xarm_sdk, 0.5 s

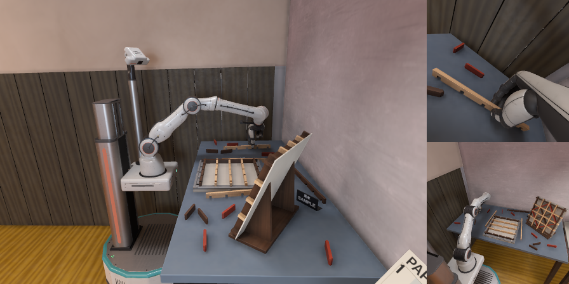R 706 221 38, 0 7 -100, -2 100 7, 4, tips 21 54 176, 34 79 178, 9 80 178, -14 57 90, -30 56 80. Base. Camera 504 -1375 554, -4 96 -29, 100 3 -3
arm.set_servo_cartesian([705.8, 221.0, 37.6, 176.2, -0.2, -178.6])
arm.set_gripper_position(27)
arm.move_thumb(21.1, 54.0, 176.2)
arm.move_index(33.8, 79.3, 178.4)
arm.move_middle(8.9, 80.1, 177.8)
arm.move_ring(-13.8, 56.8, 89.6)
arm.move_little(-29.7, 55.7, 80.1)
base.move(0.0, 0.0, 0.0)

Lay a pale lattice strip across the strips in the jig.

arm.set_servo_cartesian([677.1, 144.3, 86.1, 176.2, 0.2, -179.2])
arm.set_gripper_position(0)
arm.move_thumb(24.1, 80.8, 166.3)
arm.move_index(30.8, 64.3, 172.4)
arm.move_middle(7.8, 66.3, 172.0)
arm.move_ring(-13.6, 57.7, 82.8)
arm.move_little(-29.5, 57.4, 74.5)
